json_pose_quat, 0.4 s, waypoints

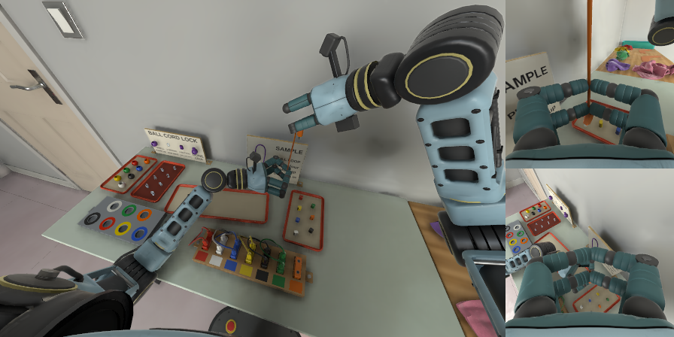R 481 6 332, 50 61 -62, 77 -64 0, 0, tips 19 -3 110, 19 6 111, -19 5 110, -19 -5 110. L 479 -20 150, 34 -94 -3, -94 -34 -1, 0, tips 19 7 109, 19 -8 109, -19 -7 109, -19 6 109. Base. Camera 131 18 512, 69 16 -71, 22 -97 0
{"right": {"position": [0.481, 0.006, 0.332], "rotation": [0.187, -0.814, -0.381, -0.396], "gripper": 0.000, "thumb": [0.019, -0.003, 0.110], "index": [0.019, 0.006, 0.111], "middle": [-0.019, 0.005, 0.110], "ring": [-0.019, -0.005, 0.110]}, "left": {"position": [0.479, -0.020, 0.150], "rotation": [0.398, 0.587, -0.414, 0.571], "gripper": 0.000, "thumb": [0.019, 0.007, 0.109], "index": [0.019, -0.008, 0.109], "middle": [-0.019, -0.007, 0.109], "ring": [-0.019, 0.006, 0.109]}, "base": [0.000, 0.000, 0.000]}

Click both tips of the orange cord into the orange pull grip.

{"right": {"position": [0.479, -0.015, 0.313], "rotation": [0.195, -0.805, -0.376, -0.414], "thumb": [0.019, 0.011, 0.096], "index": [0.019, -0.015, 0.089], "middle": [-0.019, -0.014, 0.090], "ring": [-0.019, 0.013, 0.090]}, "left": {"position": [0.479, -0.022, 0.150], "rotation": [0.396, 0.590, -0.423, 0.562], "thumb": [0.019, -0.002, 0.104], "index": [0.019, 0.004, 0.101], "middle": [-0.019, 0.004, 0.101], "ring": [-0.019, -0.005, 0.100]}}
